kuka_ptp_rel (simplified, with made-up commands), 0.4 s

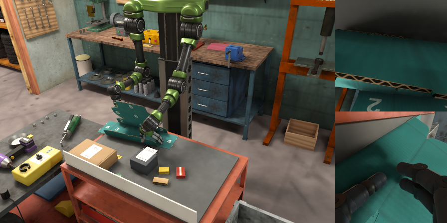R joints 4 -12 107 21 -81 -90, 441 -89 901, 23 86 -46, -13 50 86, 14, tips 0 -15 145, 12 15 147, -12 17 147. L joints -2 31 50 40 -99 105, 546 135 851, -43 2 -91, 5 -100 -4, 126, tips 0 75 145, 12 -72 147, -12 -72 147. Torso joints 706. Base. Camera 1819 942 1968, -76 -40 -52, -45 89 -4

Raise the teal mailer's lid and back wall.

R: PTP_REL {A1 -1.20, A2 1.47, A3 -0.93, A4 -2.61, A5 -0.88, A6 -0.60}
R: GRIP(15.9)
R: SET_thumb({thumb_x 0.0, thumb_y -1.2, thumb_z 0.9})
L: PTP_REL {A1 0.00, A2 -0.03, A3 0.07, A4 0.00, A5 -0.02, A6 0.02}
L: GRIP(115.0)
L: SET_thumb({thumb_x 0.0, thumb_y -2.0, thumb_z 0.3})
